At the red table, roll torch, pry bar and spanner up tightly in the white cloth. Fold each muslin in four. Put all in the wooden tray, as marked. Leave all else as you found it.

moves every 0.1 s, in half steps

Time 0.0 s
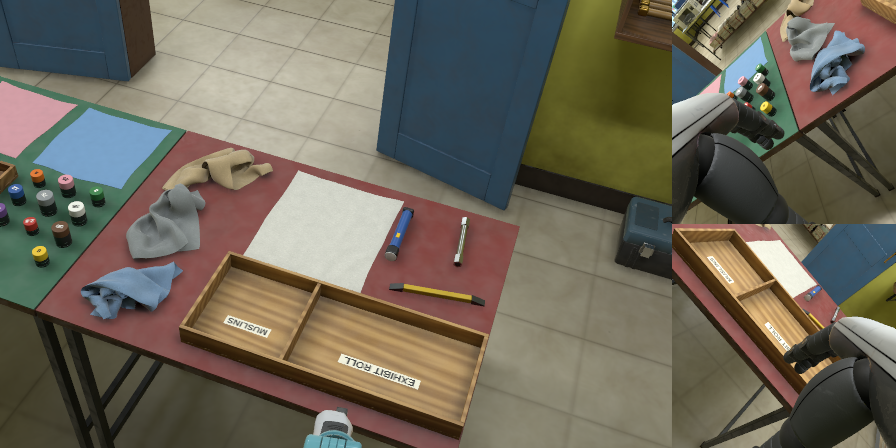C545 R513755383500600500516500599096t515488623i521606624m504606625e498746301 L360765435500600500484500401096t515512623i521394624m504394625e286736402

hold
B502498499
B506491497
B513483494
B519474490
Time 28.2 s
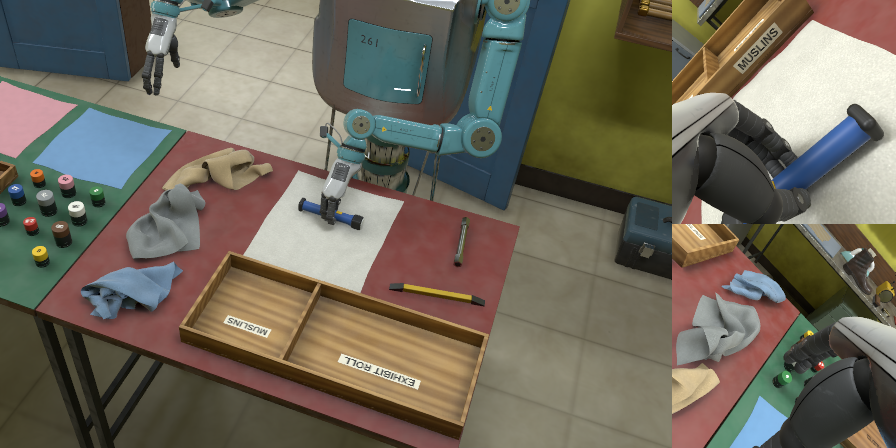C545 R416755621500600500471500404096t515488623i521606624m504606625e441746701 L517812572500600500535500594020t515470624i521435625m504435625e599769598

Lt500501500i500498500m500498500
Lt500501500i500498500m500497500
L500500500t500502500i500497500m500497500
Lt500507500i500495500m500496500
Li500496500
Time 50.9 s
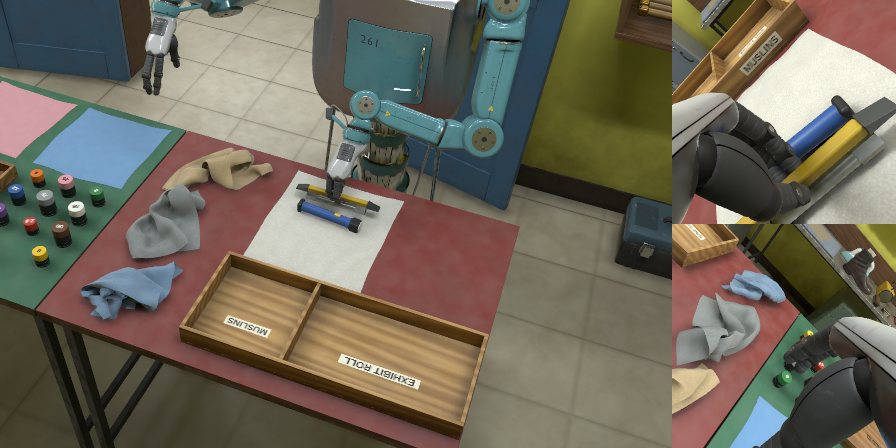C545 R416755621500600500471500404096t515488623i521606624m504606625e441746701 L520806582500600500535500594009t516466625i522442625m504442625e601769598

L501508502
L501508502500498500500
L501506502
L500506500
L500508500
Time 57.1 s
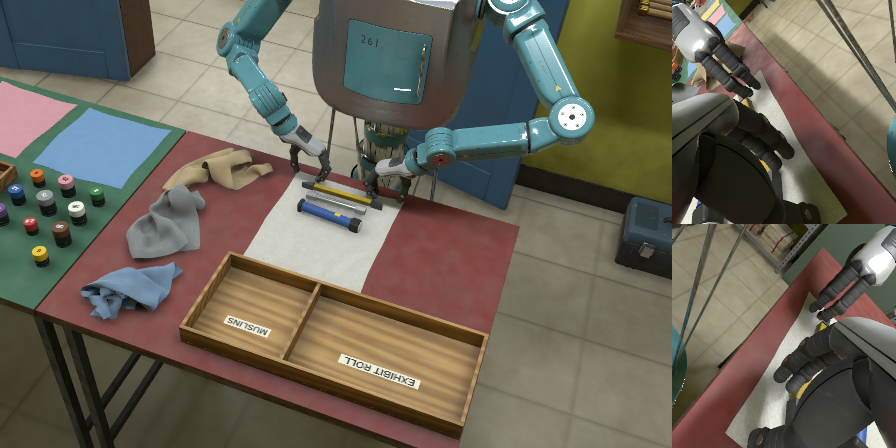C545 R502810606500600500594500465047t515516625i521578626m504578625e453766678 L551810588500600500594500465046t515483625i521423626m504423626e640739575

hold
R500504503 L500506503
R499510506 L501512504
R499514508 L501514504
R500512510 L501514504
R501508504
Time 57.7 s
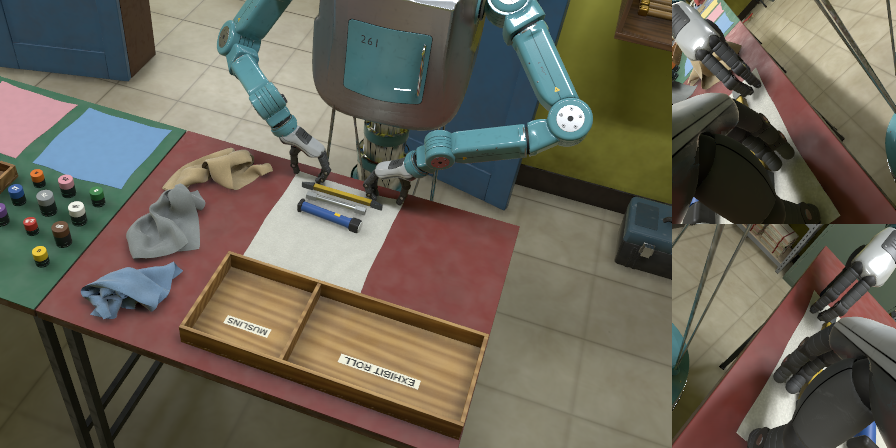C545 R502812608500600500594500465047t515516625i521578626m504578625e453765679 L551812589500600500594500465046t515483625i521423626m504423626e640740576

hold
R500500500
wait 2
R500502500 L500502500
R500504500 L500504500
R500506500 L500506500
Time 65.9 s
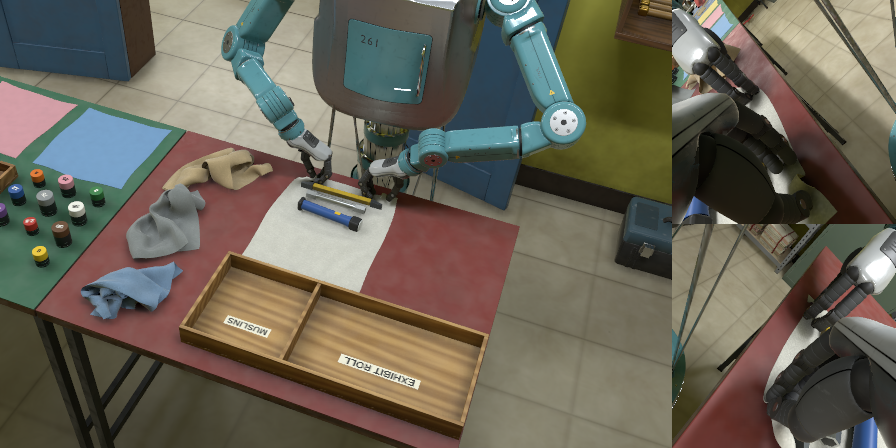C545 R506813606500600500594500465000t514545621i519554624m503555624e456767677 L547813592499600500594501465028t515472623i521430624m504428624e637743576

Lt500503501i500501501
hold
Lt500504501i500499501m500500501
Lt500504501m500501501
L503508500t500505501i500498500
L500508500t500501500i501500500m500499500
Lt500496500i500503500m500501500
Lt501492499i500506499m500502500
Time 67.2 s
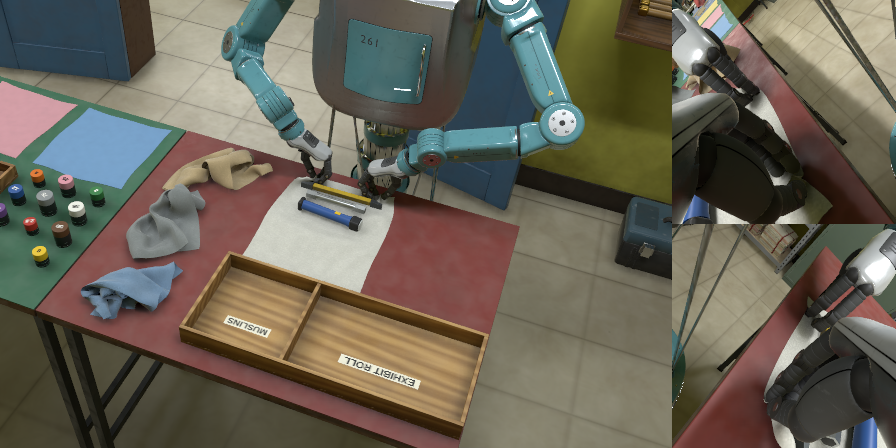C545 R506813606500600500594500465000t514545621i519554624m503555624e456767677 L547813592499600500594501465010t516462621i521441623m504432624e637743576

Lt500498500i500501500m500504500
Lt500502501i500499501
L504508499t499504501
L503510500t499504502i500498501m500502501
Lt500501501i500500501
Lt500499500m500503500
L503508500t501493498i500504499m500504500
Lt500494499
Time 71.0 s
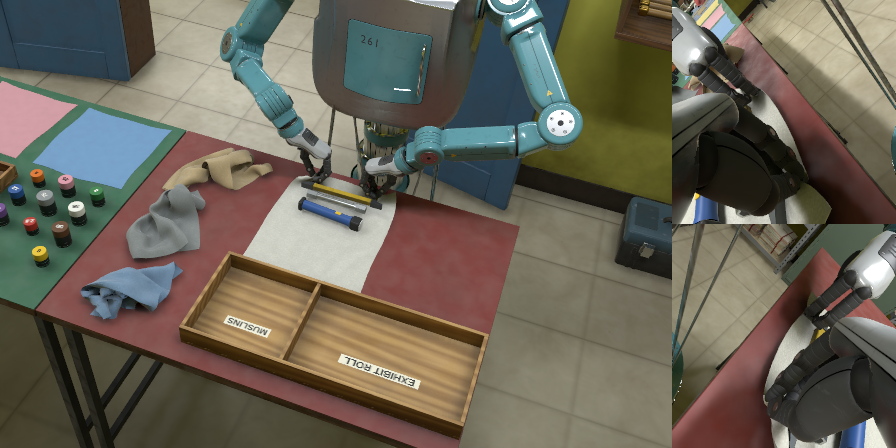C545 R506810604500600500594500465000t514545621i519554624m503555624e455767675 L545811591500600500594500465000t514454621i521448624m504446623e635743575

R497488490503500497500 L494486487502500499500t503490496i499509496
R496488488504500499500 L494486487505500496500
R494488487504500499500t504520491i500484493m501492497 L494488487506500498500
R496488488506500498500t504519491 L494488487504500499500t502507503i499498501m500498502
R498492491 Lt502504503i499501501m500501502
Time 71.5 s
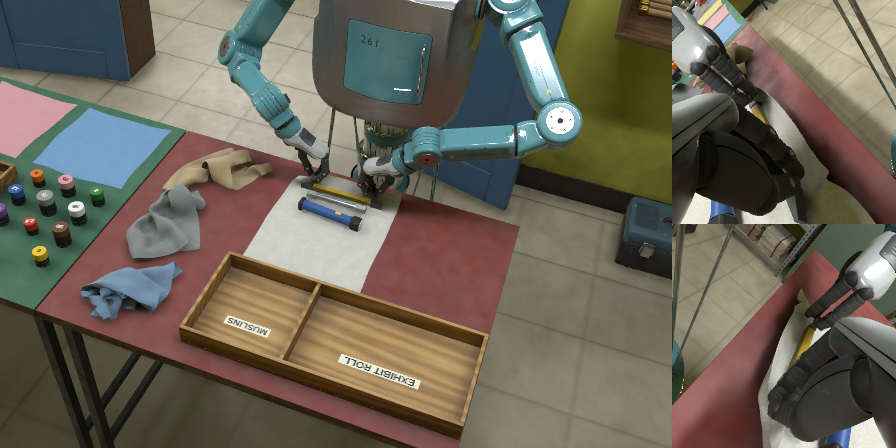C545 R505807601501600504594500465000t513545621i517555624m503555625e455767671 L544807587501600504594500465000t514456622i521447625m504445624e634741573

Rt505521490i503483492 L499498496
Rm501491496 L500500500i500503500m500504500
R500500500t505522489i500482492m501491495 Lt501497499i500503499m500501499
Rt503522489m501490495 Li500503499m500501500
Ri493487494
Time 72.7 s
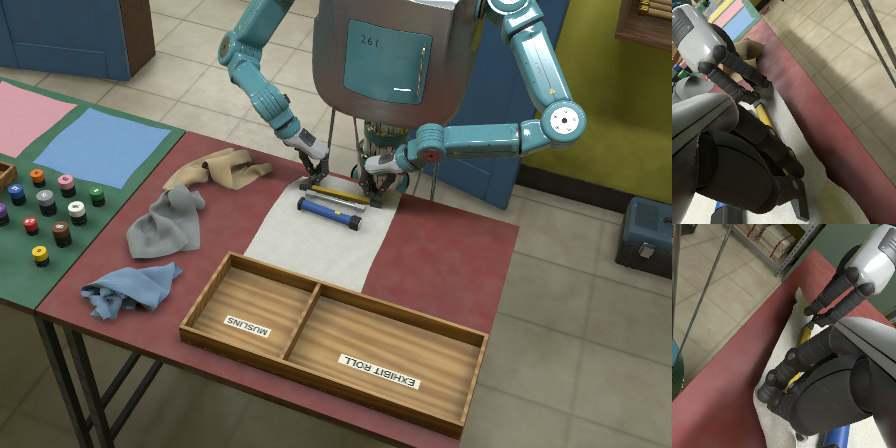C545 R505807601501600505594500465000t516549621i526550624m504554625e455767670 L544807588498600503597503475000t515460624i521446625m504445625e636741575

L506492508499468511500t501507500i500494500m500494500
Ri494484492 L505490509499468511500t500502500i500499500m500499500
Rt504521489 L505492509499468511500t500507500i500494500m500493500
L505492509497466513500t500502500i500498500m500498500
Ri496483491 L506496511497468513500t500506500i500494500m500494500
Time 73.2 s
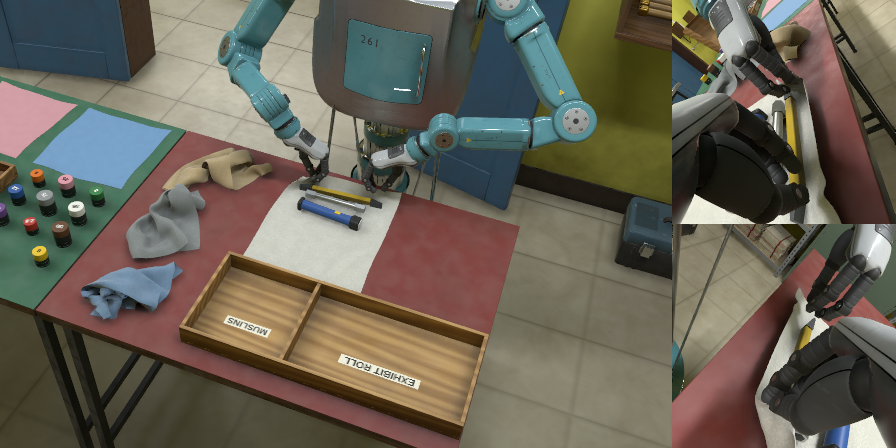C545 R505807601501600505594500465000t514550621i523551625m503555626e455767670 L545804590487599500599513505011t515466624i521440625m504440625e646747585

L506498511494468512500t500502500i500498500m500499500
L505500509493468513500t500505500i500495500m500496500
L505502509491470515500t500502500i500499500m500499500
L505504509491470515500t500504500i500496500m500496500
L503504507491470515500t500502500i500499500m500498500
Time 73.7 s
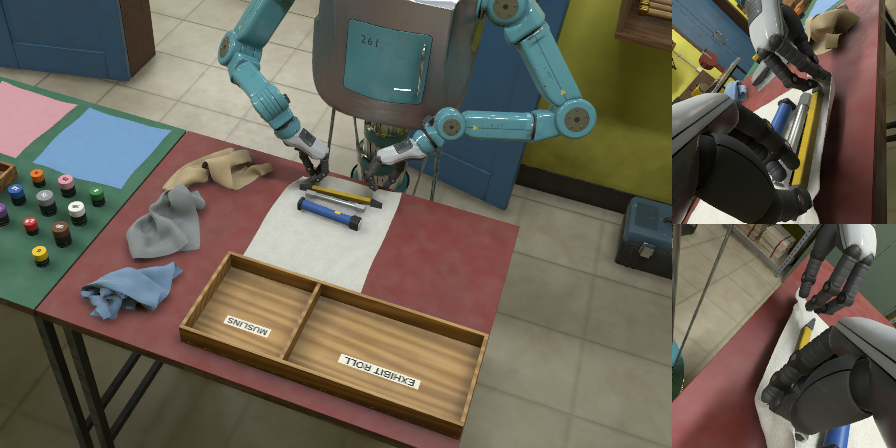C545 R505807601502600505594500465000t514550621i523551625m503555626e455767670 L546804592476596489591526531020t515471624i521435625m504435625e652755603

L503506507493468513500t500504500i500496500m500496500
L505506509493468513500t500501500i500499500m500499500
L505504509490470513500t500504500i500496500m500497500e499524585
L503504510490470513500t500502500i500499500m500499500e493520587
L502504509493468513500t500504500i500496500m500496500
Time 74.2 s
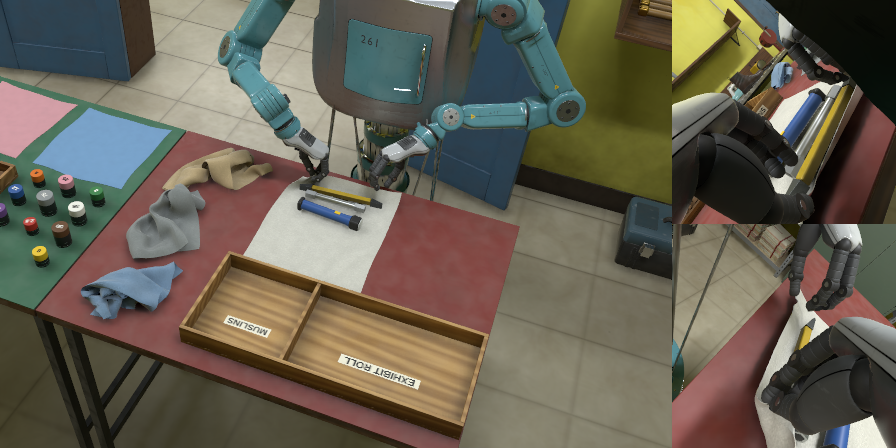C545 R505807601501600505594500465000t514550621i523551625m503555626e455767670 L547805594469592475575540553027t515475624i521432625m504432625e652762625

L502504509493468513500t500501500i500499500m500498500
L503506507490470513500t501503500i500496500m500496500
L503508507490470513500
L502512506495478509500
L500516503
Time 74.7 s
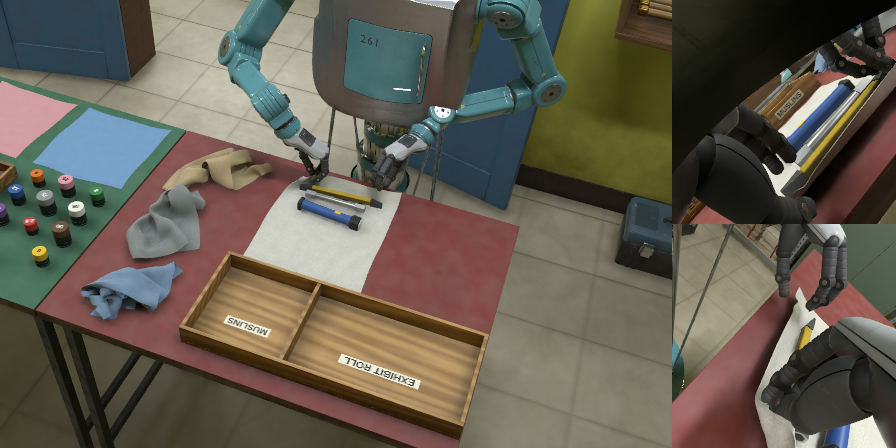C545 R505807601501600505594500465000t514550621i523551625m503555626e455767670 L547807595467587462556550566035t515478624i521428625m504428625e646764649

L500516500t500501500
L500514500
L500508500
hold
hold
L497502497
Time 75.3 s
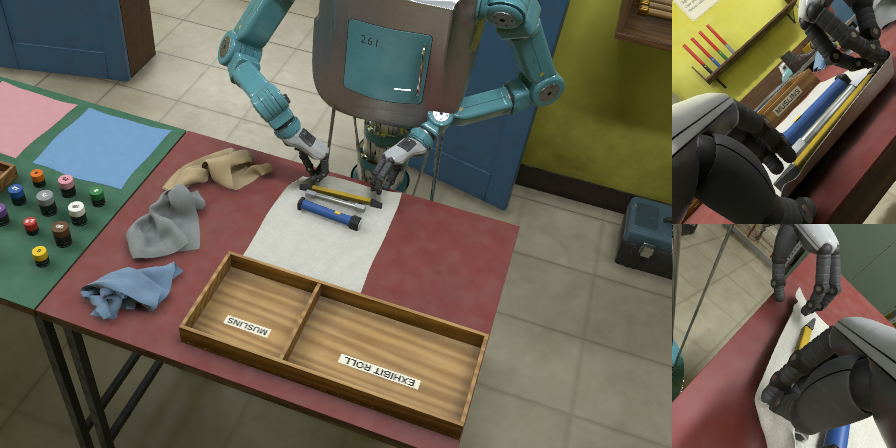C545 R505807601501600505594500465000t514550621i523551625m503555626e455767670 L547810595468587462556550566035t515478624i521428625m504428625e645765650

L495502494
L492500491
L492500486
L492502486
L490502488
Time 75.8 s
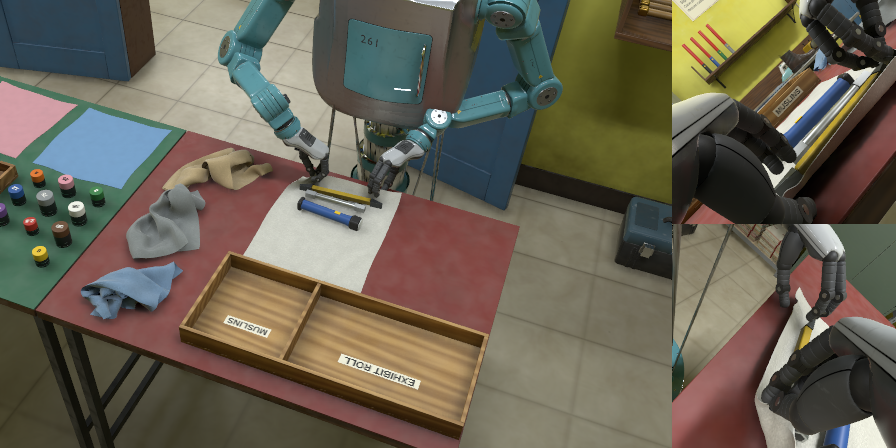C545 R505807601501600505594500465000t514550621i523551625m503555626e455767670 L545810592468587462556550566035t515478624i521428625m504428625e644766648

L490502488499500498500t499501501
L490500488
L491502489
L494502492
L498502494t500502500
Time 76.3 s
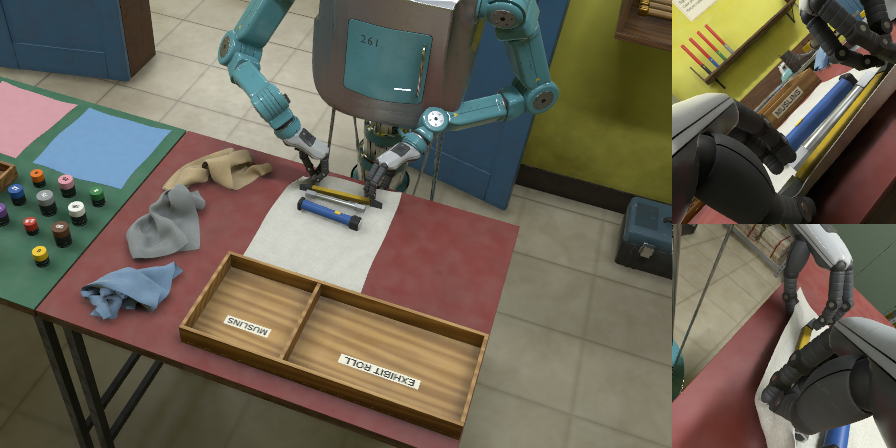C545 R505807601501600505594500465000t514550621i523551625m503555626e455767670 L543810590468587462556550566034t515477625i521428625m504428625e641768646

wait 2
Lt500502500
Lt500503500
Lt501500500
L499504498498500501500t500495500i500503500m500502500
L499504496t501487498i499507499m500504499
L499504496t502479494i499513497m500507498
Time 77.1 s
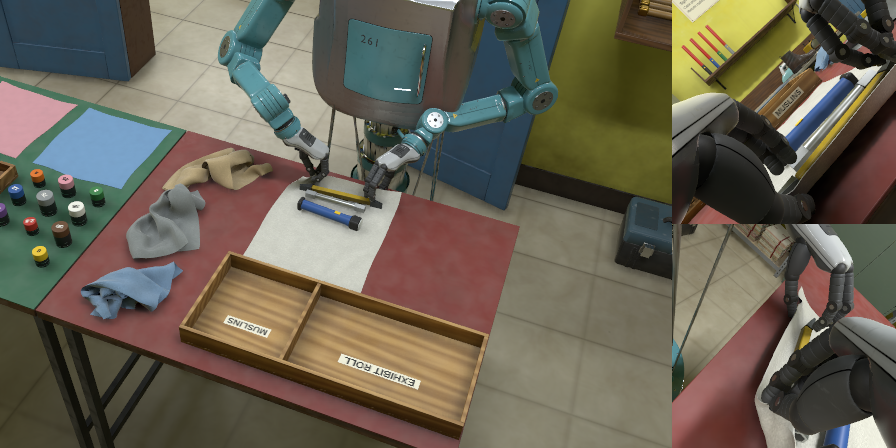C545 R505807601501600505594500465000t514550621i523551625m503555626e455767670 L543810589468586461556550566028t516473624i521431625m504430625e641768645

Lt501481494i499513497m500508498e502502490
Lt501482493i500513496m500508498
L501500502t498510505i501496503m500501502
L501500502501500502500t499512505i501494503m500497502
L503502503t500500501i500502500m500501500
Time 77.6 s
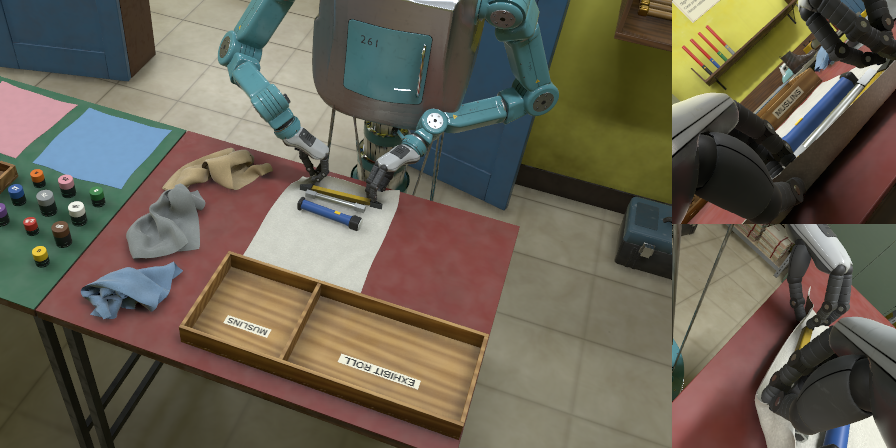C545 R505807601501600505594500465000t514550621i523551625m503555626e455768670 L543811589467586461556550566012t515464623i521438625m504436625e641768644

Lt502481492i499514495m500508497
L503502503t502481493i499513496m500508498
L503502503t499507504i500497503m500501502
L503502503t499505503i500497502m500497502
L503502503t500502501i500499500m500499501
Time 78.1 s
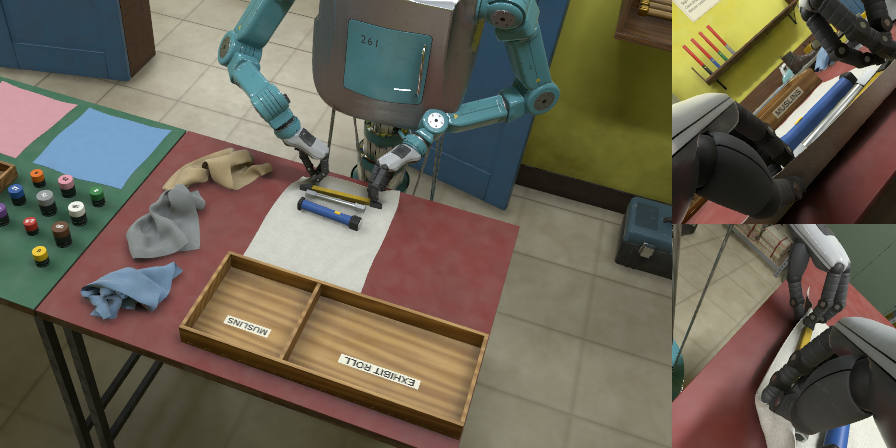C545 R505807601501600505594500465000t514550621i523551625m503555626e455768670 L544811590467586462556551566005t516461623i521442625m504440624e642768645

L503504503t500497499i500503499m500501500
Lt500496499
L501504502t500496499m500503500
Li500502499
Lt500496498
L500500500500500500500t501495498i500503499m500504499
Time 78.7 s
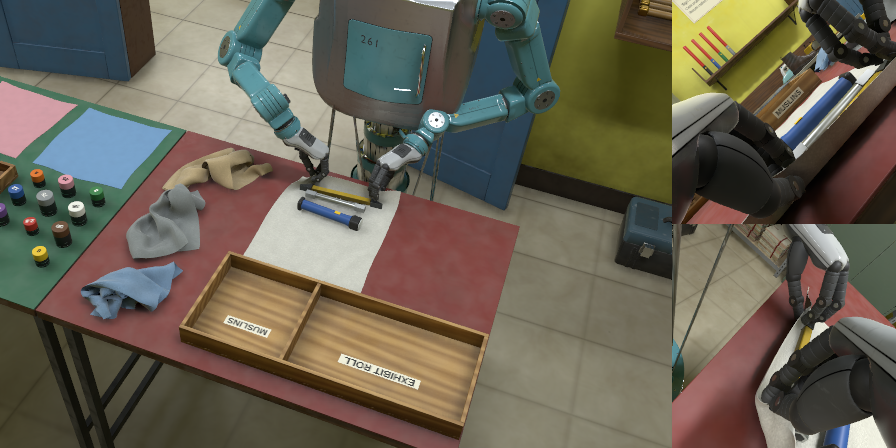C545 R505807601501600505594500465000t514550621i523551625m503555626e455768670 L544811590467586461556551566001t515458622i521444624m504440625e642768646

Lt501494498i500504499
Lt500499500i500501500m500502500
hold
R500500500 Lt500498499
Lt500496499i500503499m500502499
Lt501495499m500503499
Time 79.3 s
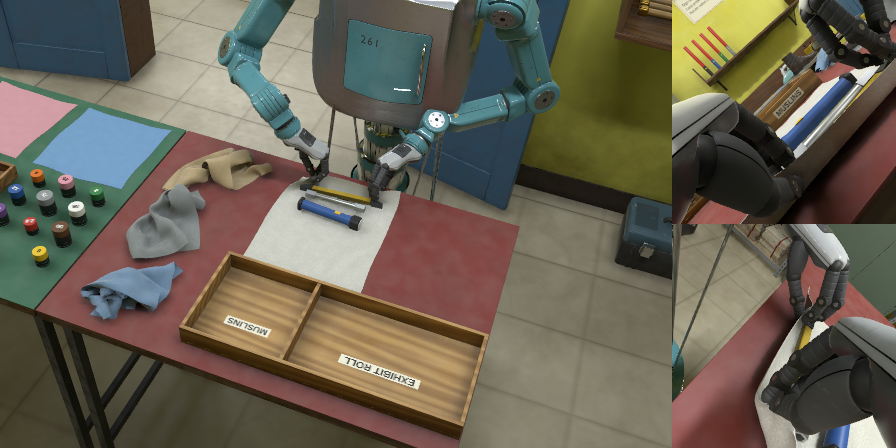C545 R505807601501600505594500465000t514550621i523551625m503555626e455768670 L544811590467586461556551566000t515458623i521444624m504441625e642768646

L500500500503500497500t500497499i500502499m500502499
L500500500505500496500t500496499i500503499
L499498498505500496500t501495498i500504499m501503499
L499498498505500496500t501494498
L499498498505500496500t501493497i499505498
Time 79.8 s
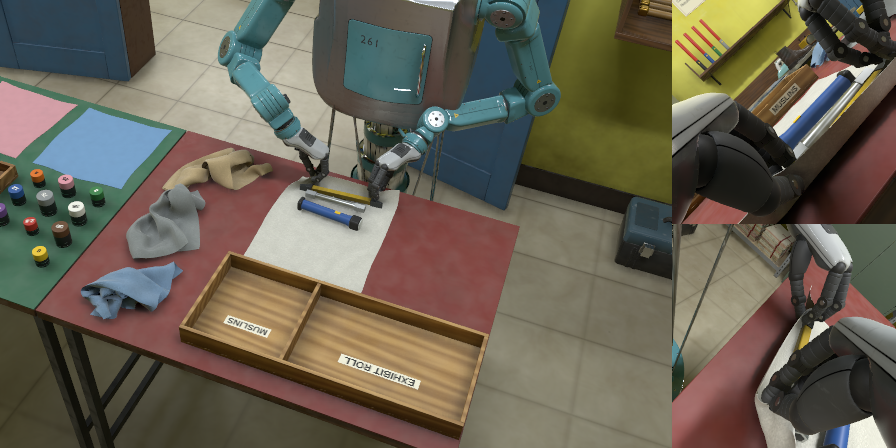C545 R505807601501600505594500465000t514550621i523551625m503555626e455768670 L544810590470588464557547567000t516457623i521444624m505443624e642768644

L500498500505500496500t501492497i499506498m500503499
L500496500505500496500t501491497
Lt501490496i500507497m500503499
L499498498502500499500t501489496m500503499
Lt501488495i500508497
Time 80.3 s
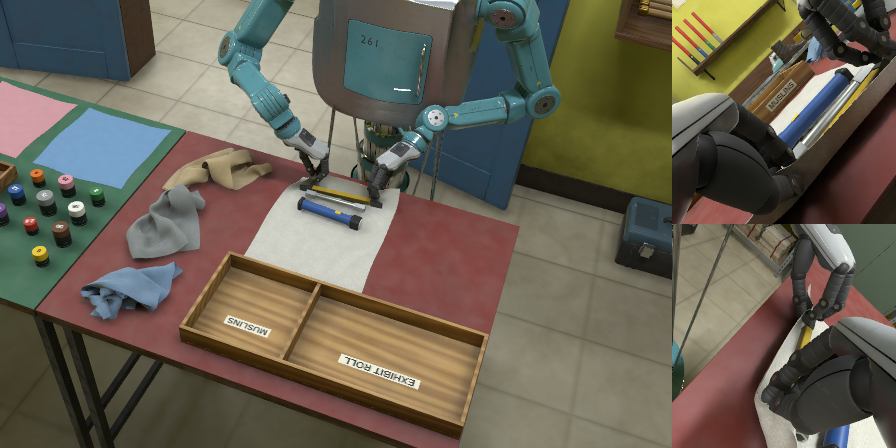C545 R505807601501600505594500465000t514550621i523551625m503555626e455768670 L544810590472590467558544569000t516456622i521444624m504445623e642768642

Lt501487495i499509497
Lt501487494i499510496m500503499
Lt502486494i499511496
Lt502484493m500503499
Li499512495
R499498498 L500498497502500499500t502482492i499513495m500504499
R499496496 L499494493503500497500t502481491m500504498
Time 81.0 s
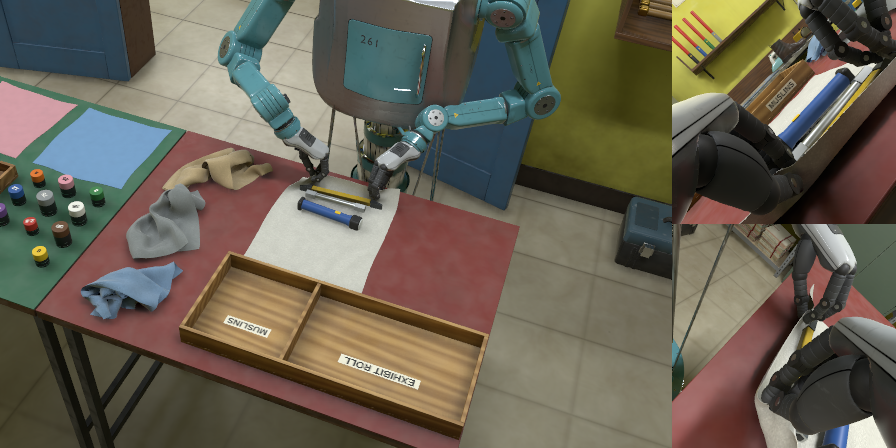C545 R505807601501600505594500465000t514550621i523551625m503555626e455768670 L544810590472590467558543569000t515456623i520445624m504446623e642769641

R498494494502500499500 L497492490505500496500t503480491i500514494m500505498
R498494494504500499500 L496490488508500494500t503479490i500516493
R497494493 L496488488509500492500m501505498
R497494493502500499500 L496488488509500492500t503479490i499517493m501505498
R495492491503500497500 L494488487509500492500t503479489
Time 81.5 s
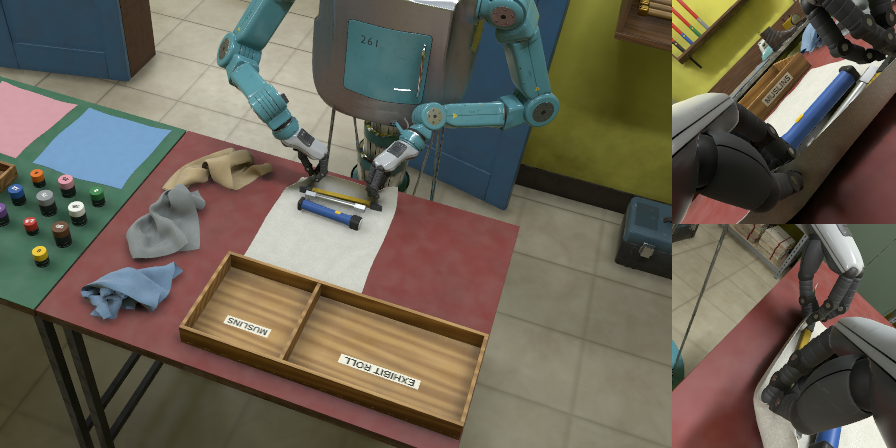C545 R504805599503600507594500465000t514550621i523551625m503555626e454767667 L543807587478594474560534572000t516454622i523445625m505447624e640770635

R495492491 L494486487509500492500
R497492490504500499500 L494486487508500494500t502478489m500506497
R498492491 L494488487508500494500
R498490491504500499500 L494488487509500492500
R497490490 L493486485509500492500
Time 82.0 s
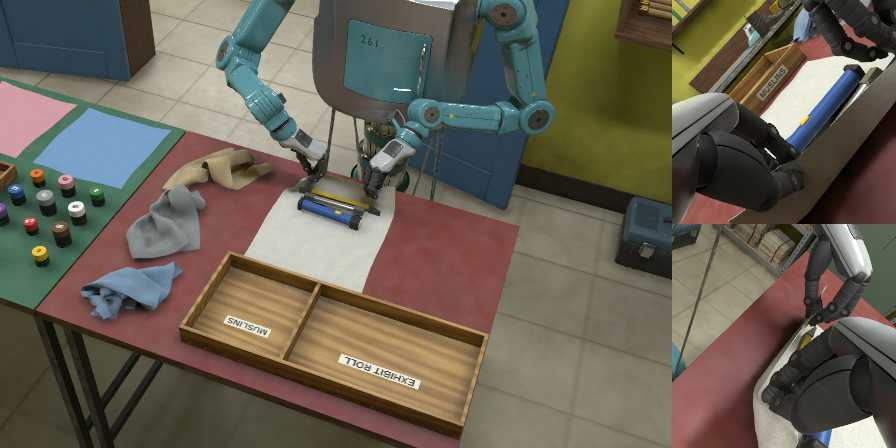C545 R503803597504599511594500465000t514550621i523551625m503555626e454767663 L541804583484597482562524574000t517454622i524445625m504448623e636772628

R496490488503500497500 L495486484508500491500
R496490488503500497500 L496488485507500492500
R496488488504500499500 L494488487508500494500
R496488488504500499500 L494488487509500492500
R496490488504500499500 L494488487509500492500
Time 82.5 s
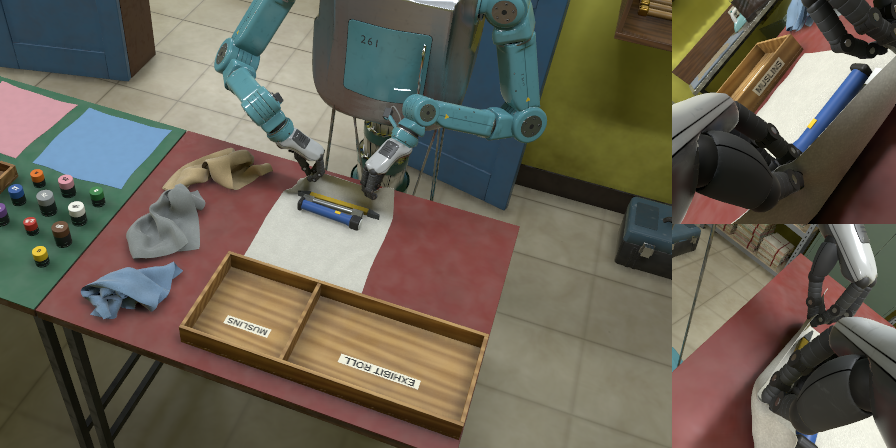C545 R502800594505599514594500465000t514550621i523551625m503555626e454767659 L540801580491599489564514576000t517454622i524445625m504448623e630773621

R496488488504500499500 L494488487508500494500
R496488488504500499500 L494488487508500494500
R496490488504500499500 L494488487509500492500
R497490490503500497500 L494488487509500492500
R497490490503500497500 L496488488509500492500
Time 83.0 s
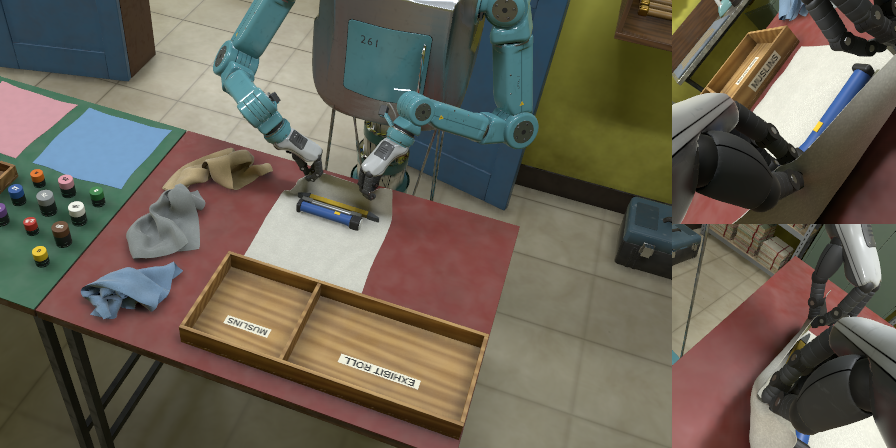C545 R501797591507598518594500465000t514550621i523551625m503555626e454766654 L539798577497600497565504576000t517454622i524445625m504448623e624774615

R495490491504500499500 L497490490508500494500
R497492493 L497490490505500496500
R498494494 L498494494502500496500
L499498498
hold
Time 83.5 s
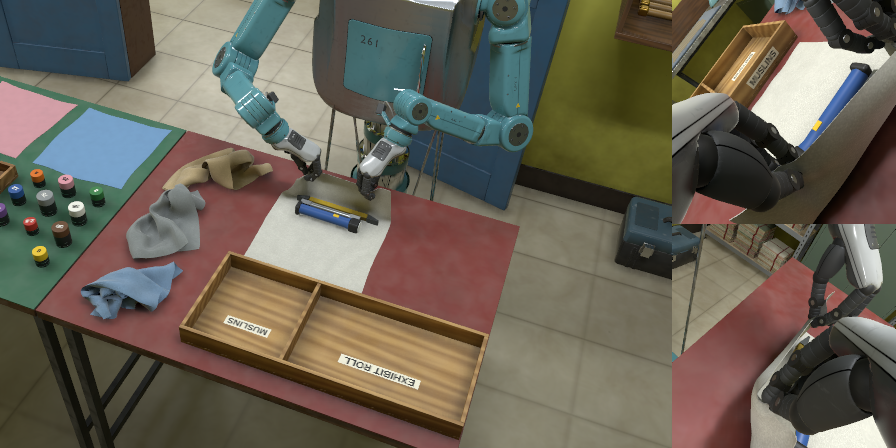C545 R500796590507598519594500465000t514550621i523551625m503555626e454765652 L538796575500600500565500576000t517454622i524445625m504448623e620774612

hold
L500500500498500501500t502480490m500504498
Lt500488494i497511495m500501499
L498502501497498503500t499503500i498501499m500495501
Lt498510502i498498500m500494502
L498502501497496503500t499516502i498492500m500489502
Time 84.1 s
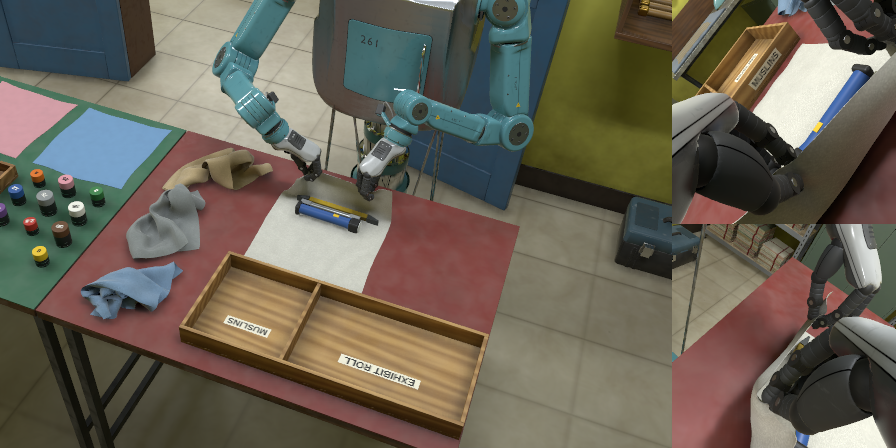C545 R500796590507598519594500465000t514550621i523551625m503555626e454765652 L538796575499600498564502577000t515457623i522444625m504445624e621774613

L498502501498496504500t499512502i498495500m500495501
L495502504498496504500t500510501i499492501m500493501
L489502506497496503500t500504500i500496500m500496500
L478502510497496503500
L467500514497494503500
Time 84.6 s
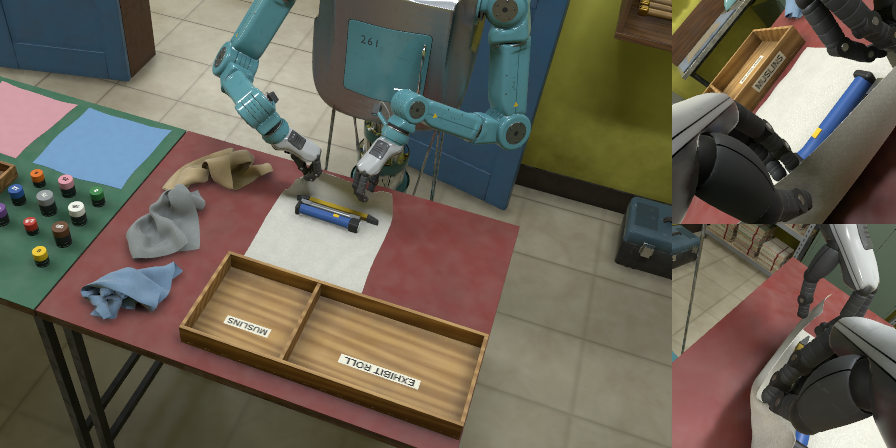C545 R500796590507598519594500465000t514550621i523551625m503555626e454765652 L535797576496600496561506579020t515471624i521436625m504436625e619775615

L463500517497492503500e463506509
L461502519497492500500
R500500500 L463500517498492501500
L463500517498494501500
L470500514498494501500
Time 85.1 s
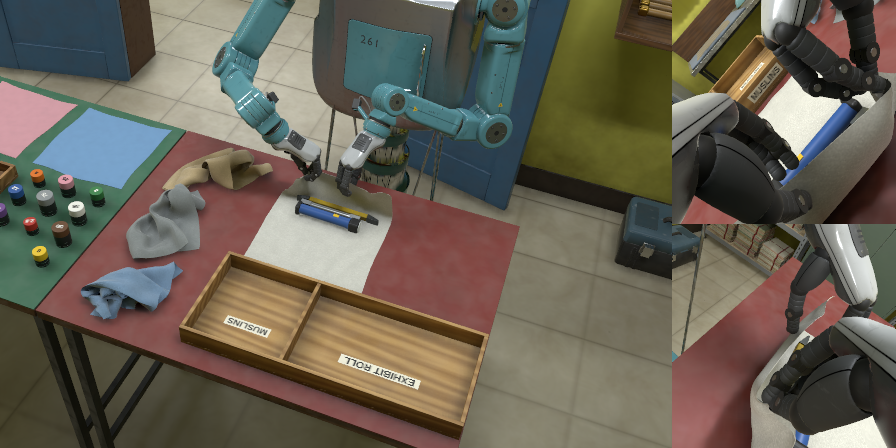C545 R500796590507598519594500465000t514550621i523551625m503555626e454765652 L525797581495600493555508583021t515471624i521435625m504435625e609776619

L478500510498496501500
L489500506
L497500503
hold
hold
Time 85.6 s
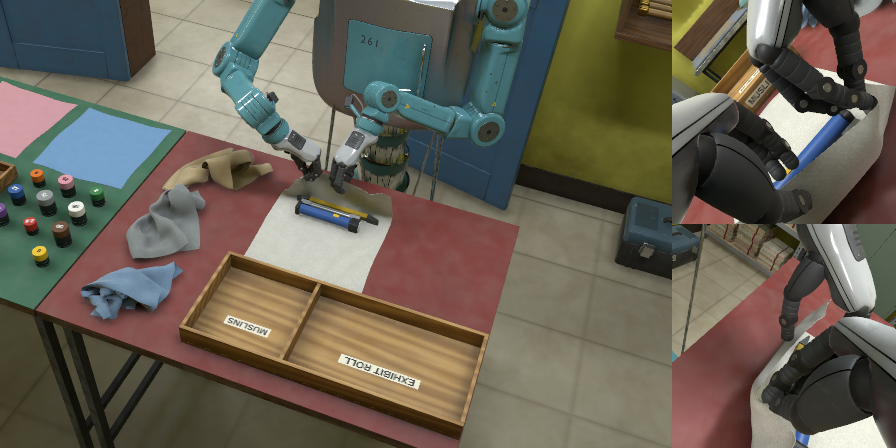C545 R500796590507598519594500465000t514550621i523551625m503555626e454765652 L522797582495600493553509584021t515471624i521435625m504435625e606776620

hold
Lt500495500i500504500m500504500
hold
Lm500505500
Lt500496500i500504500m500505500
